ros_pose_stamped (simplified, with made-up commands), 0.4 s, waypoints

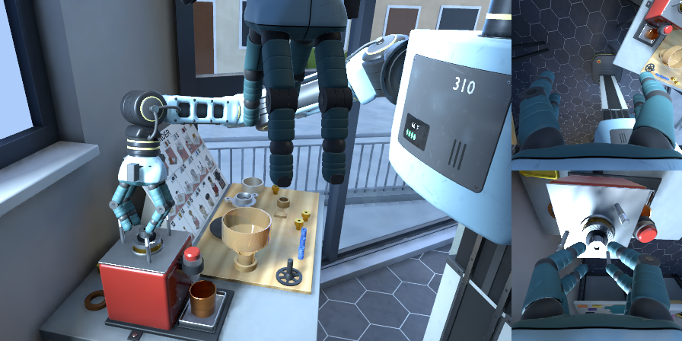R 563 -196 211, 8 24 -97, -95 30 0, 28, tips 19 -22 131, 19 22 131, -19 22 131, -19 -22 131. L 383 152 506, 0 0 -100, 0 -100 0, 112, tips 19 66 131, 19 -66 131, -19 -66 131, -19 66 131. Base. Camera 460 435 605, -17 -89 -42, -98 17 3
right_pose: {position: {x: 0.5626, y: -0.1955, z: 0.2113}, orientation: {x: -0.585, y: 0.801, z: 0.077, w: 0.103}}
right_gripper: {position: 0.0280}
right_thumb: {thumb_x: 0.0185, thumb_y: -0.0220, thumb_z: 0.1311}
right_index: {index_x: 0.0186, index_y: 0.0222, index_z: 0.1315}
right_middle: {middle_x: -0.0186, middle_y: 0.0219, middle_z: 0.1309}
right_ring: {ring_x: -0.0186, ring_y: -0.0219, ring_z: 0.1306}
left_pose: {position: {x: 0.3828, y: 0.1519, z: 0.5060}, orientation: {x: 1.000, y: 0.001, z: -0.001, w: 0.000}}
left_gripper: {position: 0.1117}
left_thumb: {thumb_x: 0.0186, thumb_y: 0.0661, thumb_z: 0.1310}
left_index: {index_x: 0.0186, index_y: -0.0661, index_z: 0.1311}
left_middle: {middle_x: -0.0186, middle_y: -0.0661, middle_z: 0.1311}
left_ring: {ring_x: -0.0186, ring_y: 0.0661, ring_z: 0.1310}
base: {forward: 0.0000, left: 0.0000, turn_left: 0.000}

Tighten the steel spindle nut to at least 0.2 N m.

right_pose: {position: {x: 0.5546, y: -0.1970, z: 0.2120}, orientation: {x: -0.911, y: 0.391, z: 0.121, w: 0.050}}
right_index: {index_x: 0.0186, index_y: 0.0223, index_z: 0.1314}
right_middle: {middle_x: -0.0186, middle_y: 0.0217, middle_z: 0.1310}
right_ring: {ring_x: -0.0186, ring_y: -0.0220, ring_z: 0.1307}
left_pose: {position: {x: 0.3826, y: 0.1520, z: 0.5061}, orientation: {x: 1.000, y: 0.001, z: 0.000, w: 0.000}}
base: {forward: -0.0001, left: -0.0001, turn_left: 0.000}
